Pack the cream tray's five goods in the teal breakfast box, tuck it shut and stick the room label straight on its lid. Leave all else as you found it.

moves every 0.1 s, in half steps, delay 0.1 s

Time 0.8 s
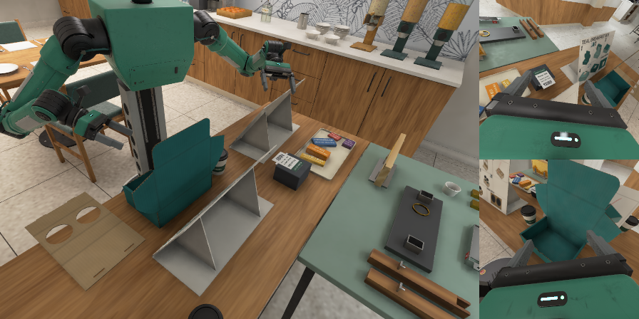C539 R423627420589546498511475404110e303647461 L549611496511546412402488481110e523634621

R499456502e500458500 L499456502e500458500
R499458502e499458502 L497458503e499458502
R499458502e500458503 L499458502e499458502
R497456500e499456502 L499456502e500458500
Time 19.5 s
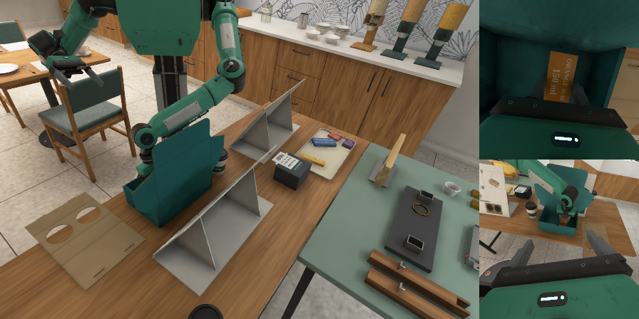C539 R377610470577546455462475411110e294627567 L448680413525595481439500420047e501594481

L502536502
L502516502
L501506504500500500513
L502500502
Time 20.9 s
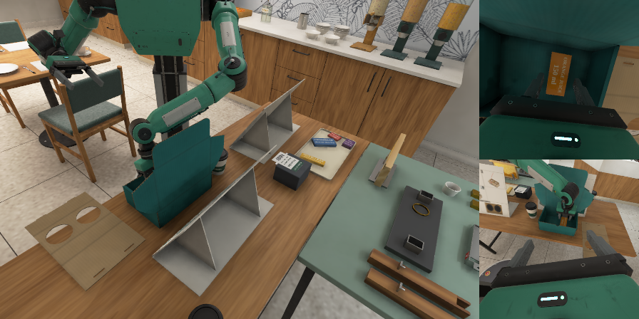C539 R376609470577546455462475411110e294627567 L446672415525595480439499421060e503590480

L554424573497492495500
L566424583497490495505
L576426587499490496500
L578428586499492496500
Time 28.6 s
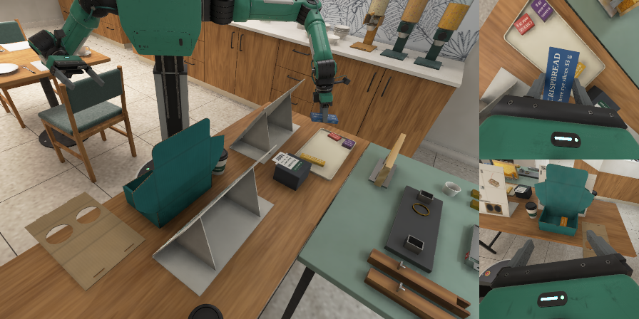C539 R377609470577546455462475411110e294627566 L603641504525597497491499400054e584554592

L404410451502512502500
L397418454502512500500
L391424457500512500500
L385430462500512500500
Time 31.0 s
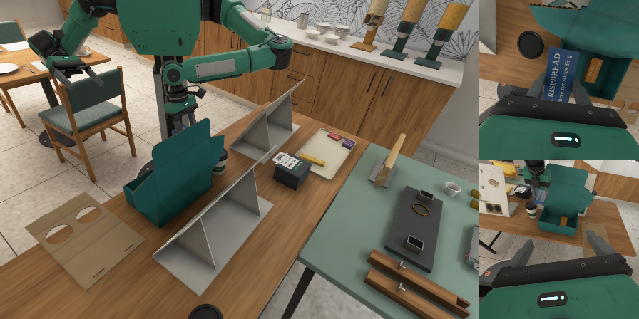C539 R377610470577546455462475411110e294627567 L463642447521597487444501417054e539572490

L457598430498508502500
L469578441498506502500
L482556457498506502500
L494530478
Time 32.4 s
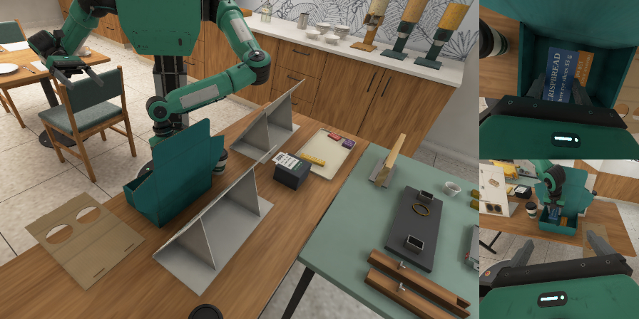C539 R377609470577546455462475411110e294627567 L454663431519597485439500421054e522585484

L504498503
hold
hold
L504520499
L509542498
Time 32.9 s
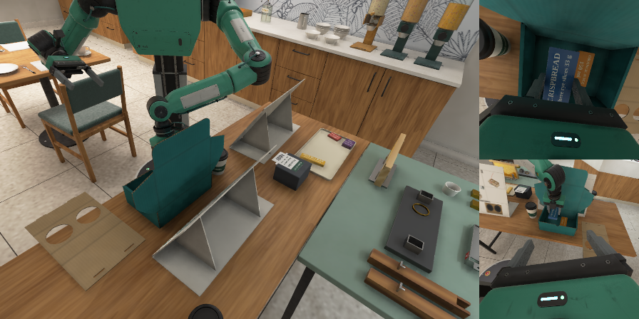C539 R377609470577546455462475411110e294627567 L454663432519597485439500421054e522585484

L511562496
L511568494
L509574498e479532504
L506568499
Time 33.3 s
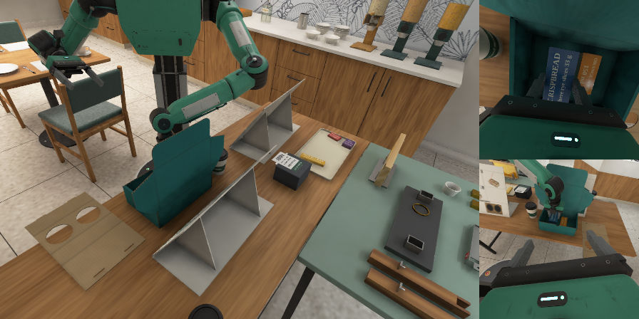C539 R377610470577546455462475411110e294627567 L456675430519597486439500421054e520591485

L502552500
L502536502
L502518502
L502506502498500500514
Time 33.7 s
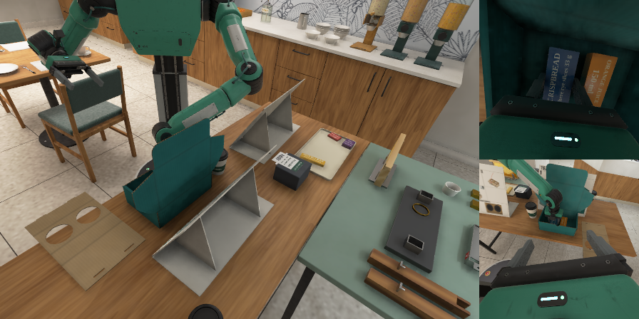C539 R376610470577546455462475411110e294627567 L456687430519597485439500421054e517596486

L502500502
L502500502500500500500
hold
hold
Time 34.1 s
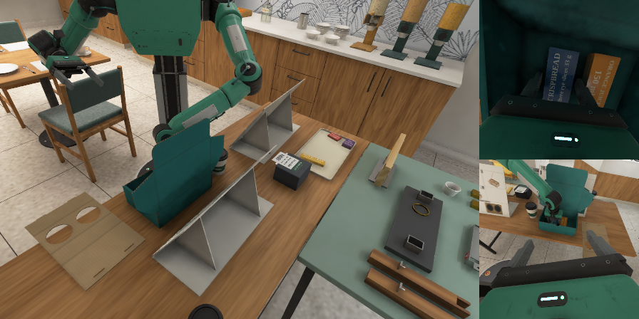C539 R377609470577546455462475411110e294627567 L457688430519597485439500421068e517597487

hold
L499468504
L494434507
L494408509
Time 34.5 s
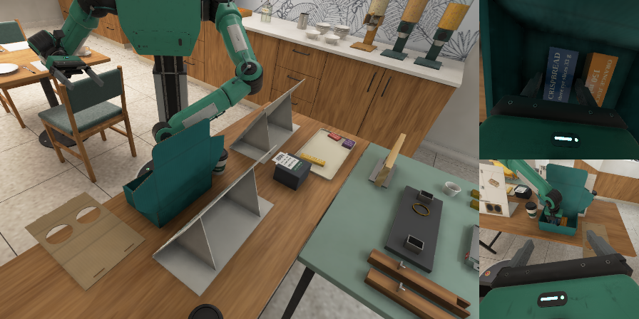C539 R377610470577546455462475411110e294627567 L456684430519597485439500421068e517596486

L495400513500498500500
L507394526
L522390543498496498497e551442502
L538386553498494498500e563438511
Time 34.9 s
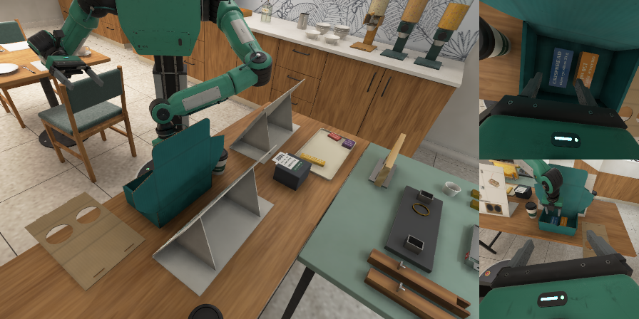C539 R376610470577546455462475411110e294627567 L456663434519597484440499420068e524587485

L550384555e568438518
L564388554500496498500
L577396553500496498497
L588404547
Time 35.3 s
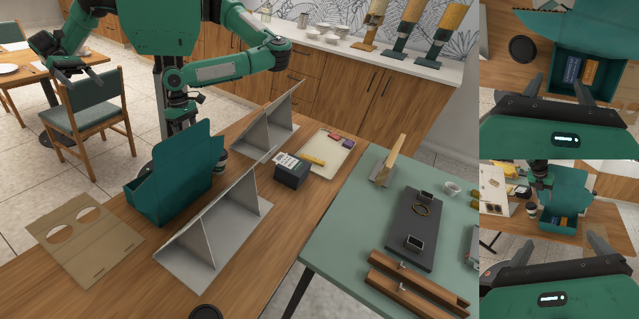C539 R377610470577545455462475411110e294627567 L467639445521596484442499418062e539573489

L602414542500498498500
L615430536
L626446532502500498497e586462587
L633466528e585466600
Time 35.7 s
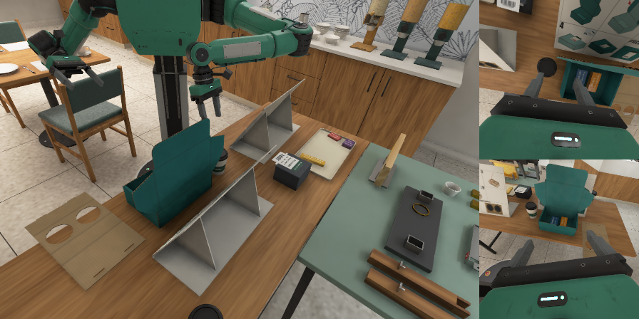C539 R377609470577546455462475411110e294627567 L489623453522596484443499418059e557564503

L636484522
L637502520
L635516518500500498500
L631532517
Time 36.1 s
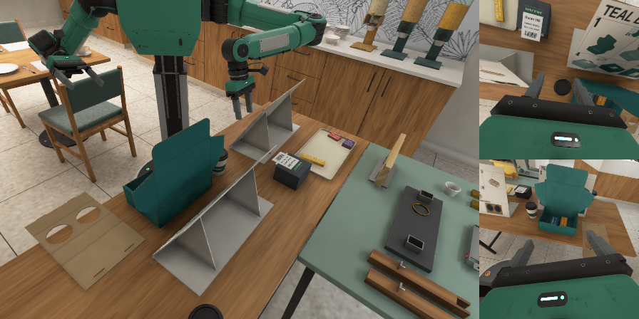C539 R377609470577546455462475411110e294627567 L517621457522596484443500418059e574559525

L628544521
L624552524498500498500e528500583
L619558527
L616566532
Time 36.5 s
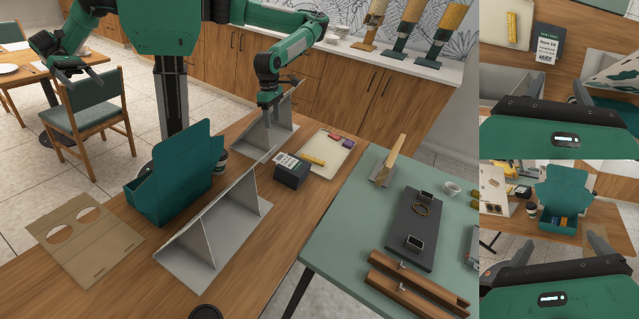C539 R377609470577546455462475411110e294627566 L544631461523596484443500418059e582560545

L611574537498498498500
L606576542497496495500
L598578547497496495500
L593580552497496495500
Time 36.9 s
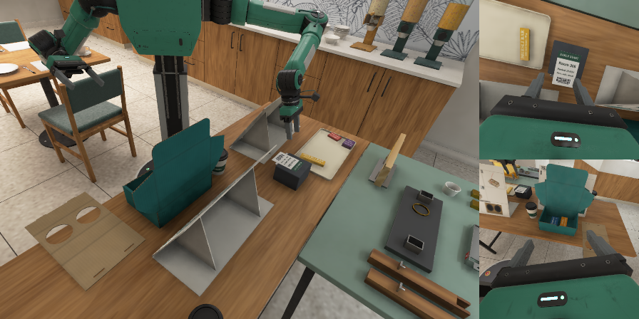C539 R377609470577546455462475411110e294627566 L568647469525595483444500417059e585562559

L590582558496496497500
L587580563496494497500
L580578566497494495500
L562562554497494495500
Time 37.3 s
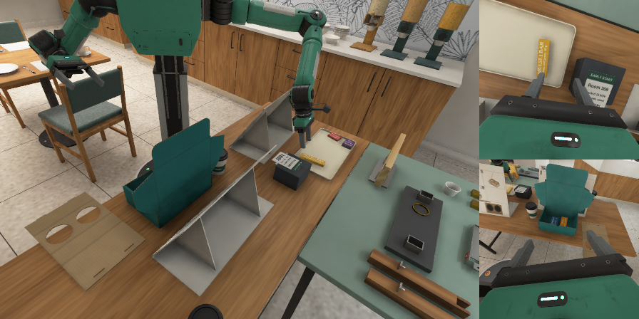C539 R377609470577546455462475411110e294627566 L587664481527595483447500415059e585563568

L545544540
L522522523
hold
hold
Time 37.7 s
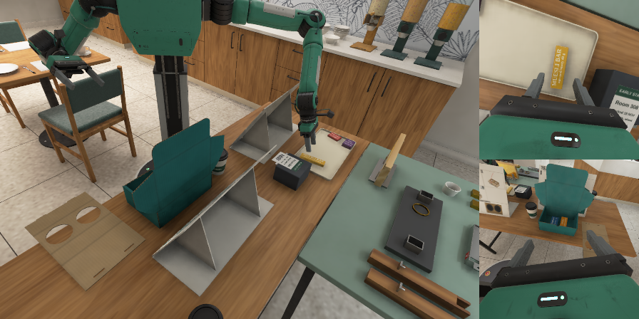C539 R377609470577546455462475411110e294627566 L595673488529594482449499414059e585564571

hold
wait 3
L496498499
L494496499
hold
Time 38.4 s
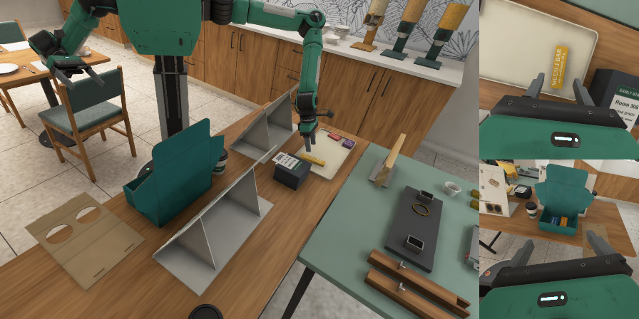C539 R377609470577546455462475411110e294627566 L595673488529594482449499414059e585564571

hold
hold
L509518496500498500493
L518538492500498500489e498516463
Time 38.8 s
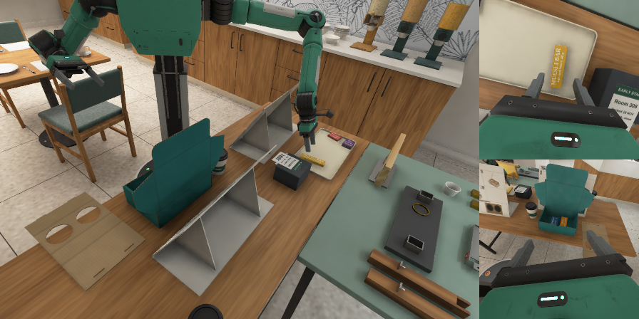C539 R377609470577546455462475411110e294627566 L595673488529594482449499414059e585564571

L523550488
L521548488
L513544497
L506530499
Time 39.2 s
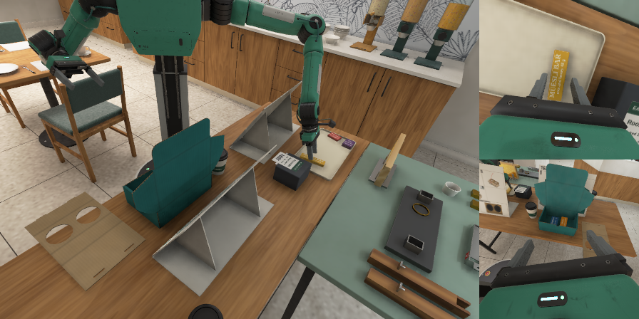C539 R377609470577546455462475411110e294627566 L599684485529594483450500413048e584567564

L502516500
L500504500
L498500502
hold
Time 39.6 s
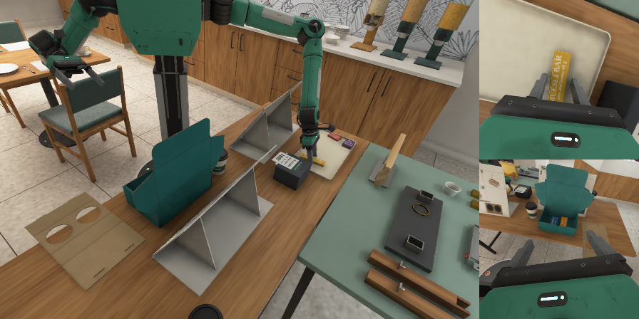C539 R377609470577546455462475411110e294627566 L600687485529594483450500413048e584570561

L498498502500498500480
hold
hold
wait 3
L495470503
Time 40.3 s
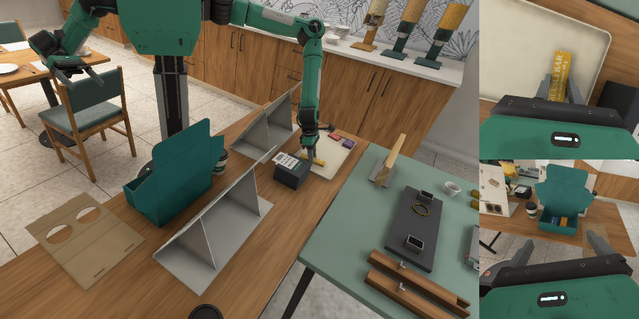C539 R377609470577546455462475411110e294627566 L600687485529594483451500413033e584570561

L489438504
L477410493
L460398475500502498500
L440402455
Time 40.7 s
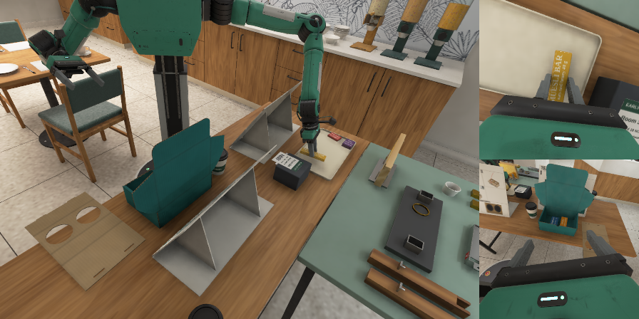C539 R377609470577546455462475411110e294627566 L598677485529594483451499413033e585566566

L424410441500502498500
L411418437500502500500e498492461
L404422439498502500500
L397426446498504500500
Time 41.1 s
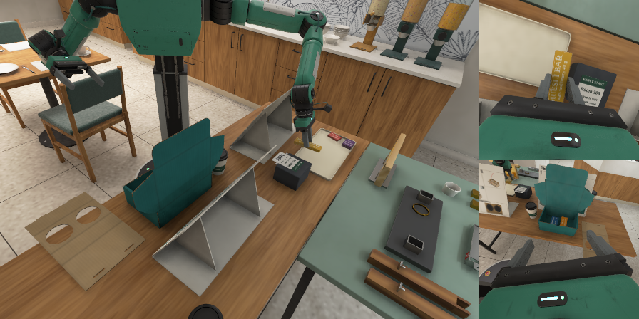C539 R377609470577546455462475411110e294627566 L583658474530594483449500414033e585563564

L392430457
L389428463500502500500
L386430468500502500500e488496438
L384432476e485492434
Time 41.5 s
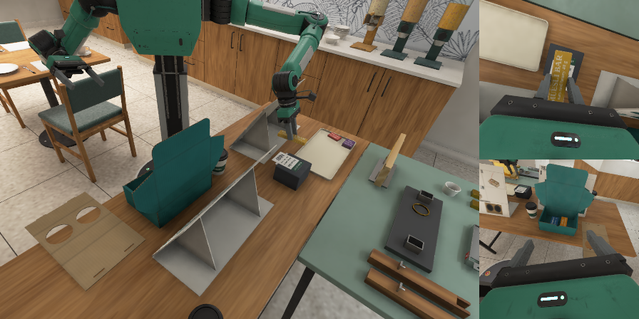C539 R377609470577546455462475411110e294627566 L561643463530593481448500415033e584563554

L381434483500502500500e482488429
L380436489500504500500
L379440493
L376444499502502502500
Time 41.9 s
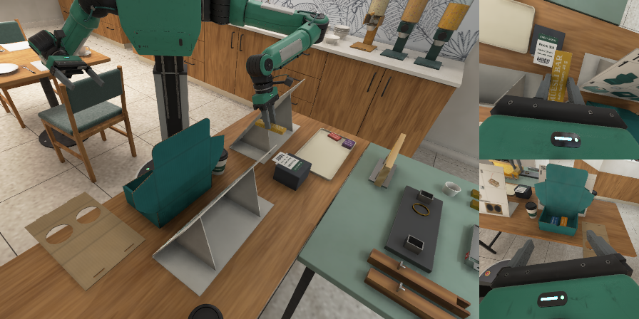C539 R377610470577546455462475411110e294628566 L536629459530593480446500416033e580561539

L373450500502504502500
L371458502e449492403
L367466499500502500500e440488398
L366480495500504500500
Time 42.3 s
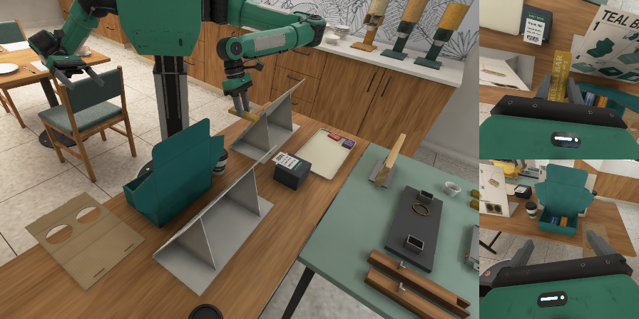C539 R377609470577546455462475411110e294627566 L510618459529594480444500417033e571560521

L366496486
L372518475500502502500
L379536463500504502500
L394556449e407532427
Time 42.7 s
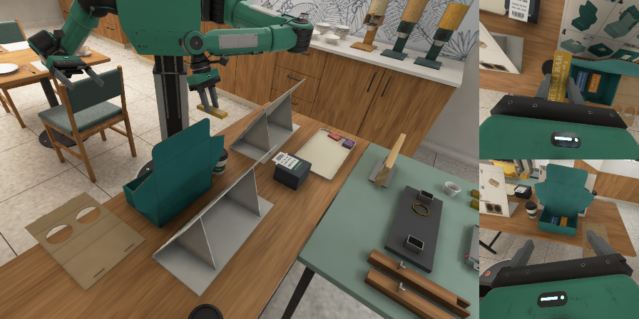C539 R377610470577546455462475411110e294627566 L482617455529594480443500418033e554561499

L409570438500504502500e408534440
L425580429
L436588423
L447590420498502502500
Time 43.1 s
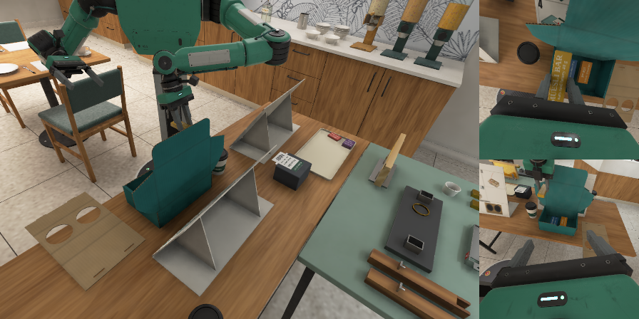C539 R376609470577546455462475411110e294627567 L462631443528594480441501419033e534569485

L454592417
L460590416498504500500
L464586419
L473572433
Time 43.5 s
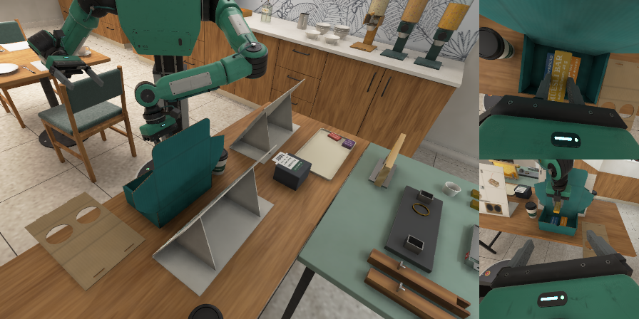C539 R377610470577546455462475411110e294627567 L450651425528594480440501420033e516579480

L484552452
L495526474
L504506491
hold
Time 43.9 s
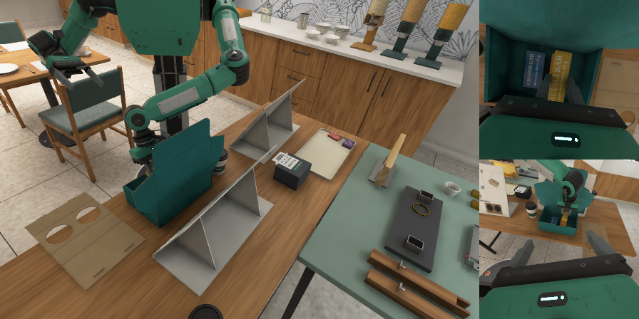C539 R376610470577546455462475411110e294627567 L445662415528594479439500420033e503585478

L506498501
hold
hold
hold
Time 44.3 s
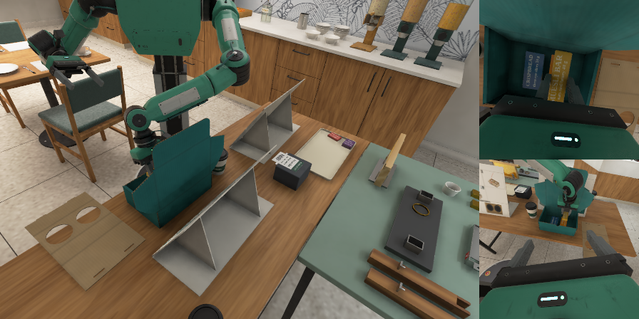C539 R377610470577546455462475411110e294627567 L446663414527594479439500421033e504585478

hold
L504498503
L505498503
hold
hold
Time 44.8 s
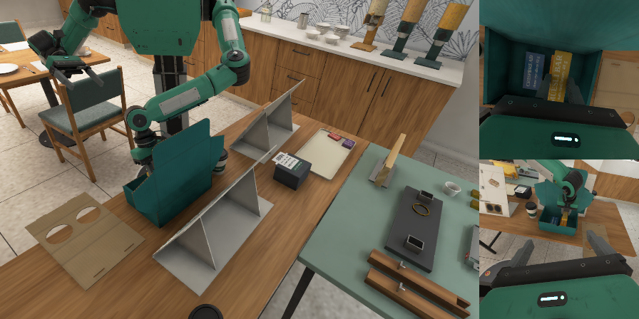C539 R377610470577546455462475411110e294627567 L446663414527594479439500421033e504585478

L501498504
hold
L504504501
L511522494
L516544491
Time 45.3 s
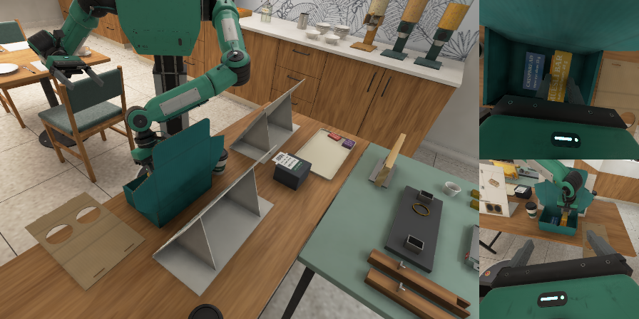C539 R376609470577546455462475411110e294627567 L446664414527594479439500421033e504585479

L514562493
L507564497
L504552501
L502534502
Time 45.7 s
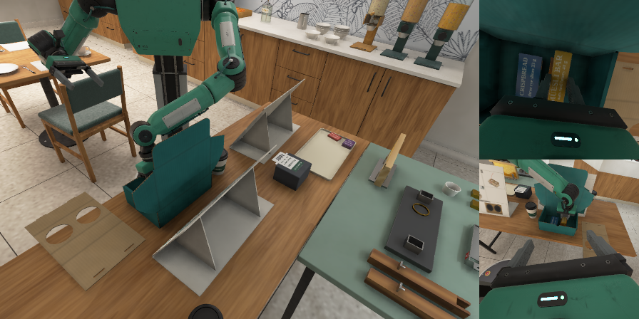C539 R377610470577546455462475411110e294627567 L449676412527594479439500420033e501591480

L502516502
L502504502500500502514
hold
L504500503500500500500
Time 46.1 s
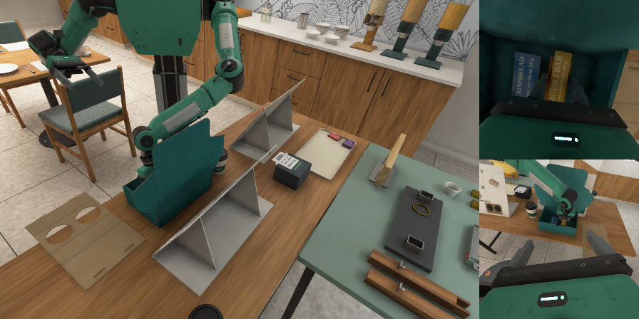C539 R376609470577546455462475411110e294627567 L449680413527594479439500421047e500594481

hold
hold
hold
L497468505
L492438511
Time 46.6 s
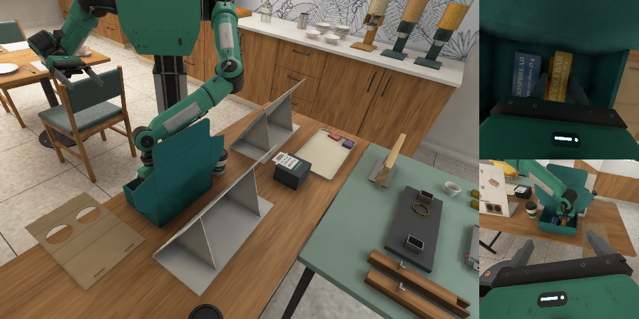C539 R376610470577546455462475411110e294627567 L449680413527594479439500421047e500594481

L496420520
L508420532500500500504e542456493
L528412551
L545406567500500498505
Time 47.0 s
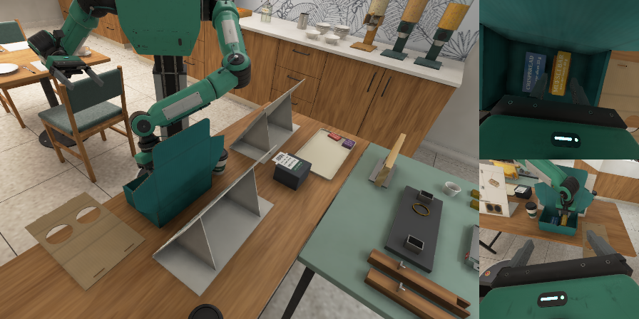C539 R376610470577545455462475411110e294627567 L448666416527594479439499421051e506586479

L560404576
L566406577502500500505
L575410573
L581414570502502498505
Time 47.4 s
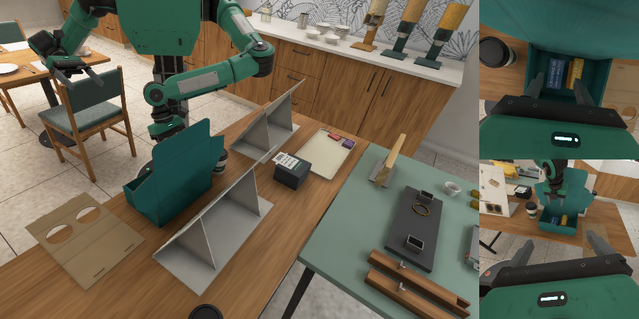C539 R377609470577546455462475411110e294627567 L459646431527594478439499421061e526576483

L588418567e594448548
L595424565502500498504e596452559
L604430558e594456569
L611438554502500500505e593458581
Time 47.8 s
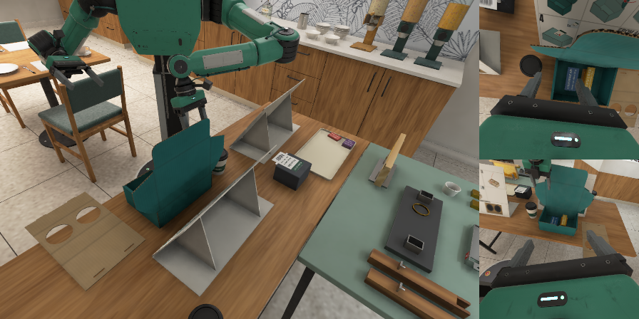C539 R377610470577545455462475411110e294627567 L477629444527594478438500422070e547566494

L618448549502502500500
L623458546502502498505
L628468543
L629480539500500498504
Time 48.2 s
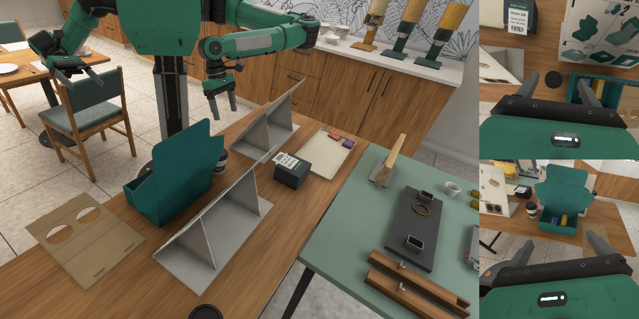C539 R377609470577546455462475411110e294627566 L501618454527594478437500422080e566558513

L629492537
L630502535500502500500e552490621
L630512535
L630520535
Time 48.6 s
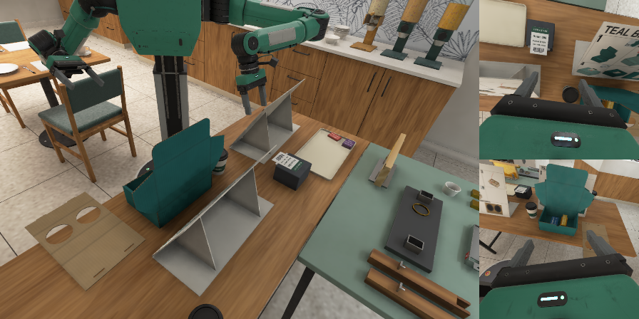C539 R377609470577546455462475411110e294627566 L528616462527594478436501423084e580557539

L627528537
L625532538498500498503
L620538541
L617542545500502500500
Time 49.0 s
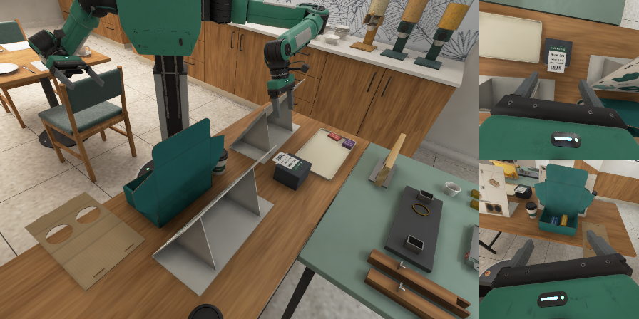C539 R377609470577546455462475411110e294627566 L555622469527594478436500423085e585557562

L615546548
L612550552
L609552555
L607552557
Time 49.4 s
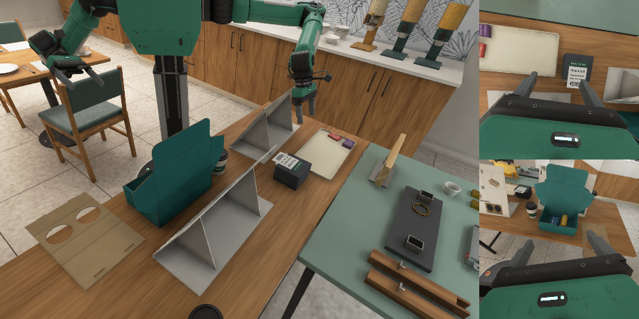C539 R377609470577546455462475411110e294627566 L580632479526594478435500424087e585557579

L606554561
L603554564
L600554568e495496532
Re501504496 L598556569e495502525
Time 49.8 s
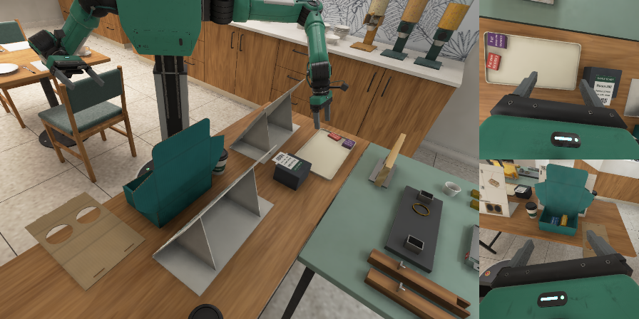C539 R377609470577546455462475411110e294627566 L603644491526594478435500424087e584555589

L596556571
L594554571
L592556576500500500500
L592554576
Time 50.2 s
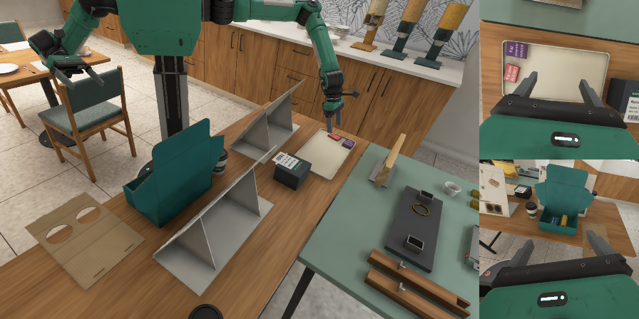C539 R377609470577546455462475411110e294628566 L624657505526594478435500424087e584555592

L590554576
L585550575
L569540561
L550528545
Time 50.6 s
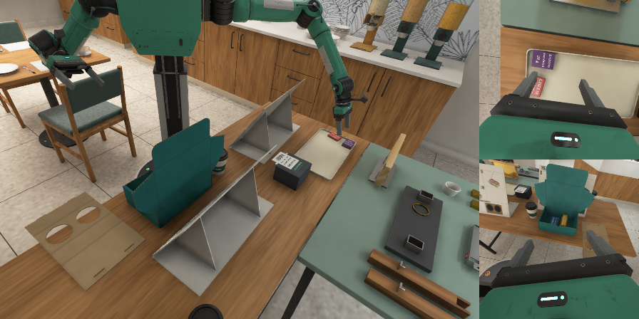C539 R377609470577546455462475411110e294628566 L643669521526594477435499424087e584556589

L526514524
hold
L498496502
hold
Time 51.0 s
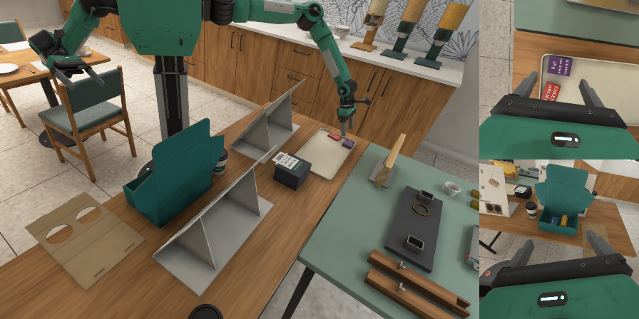C539 R377609470577546455462475411110e294628566 L650673527526594477435499424087e585558585

hold
hold
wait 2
L494498501
hold
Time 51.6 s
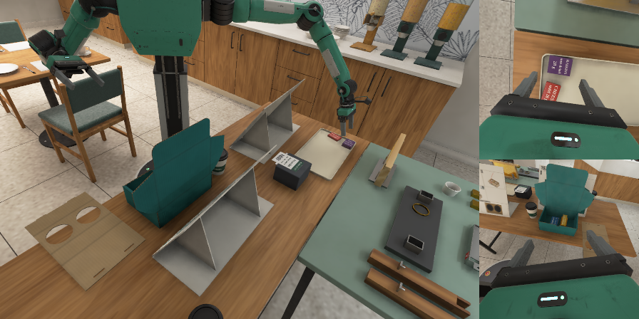C539 R377609470577546455462475411110e294628566 L650673527526594477435500424087e585558585

L496496501
hold
hold
L511518488500502500484
L524538474
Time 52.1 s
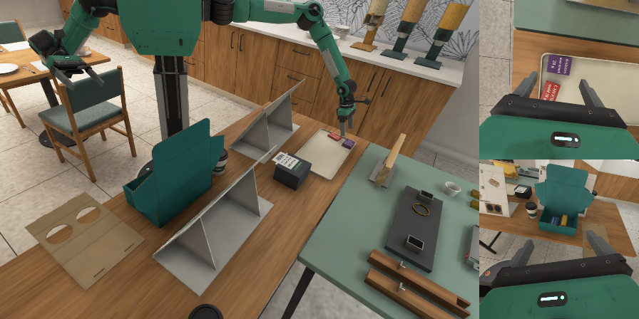C539 R377609470577546455462475411110e294628566 L650673527526594477436500424087e585558586

L524546472e504536423
L518538481
L512526492
L504524501
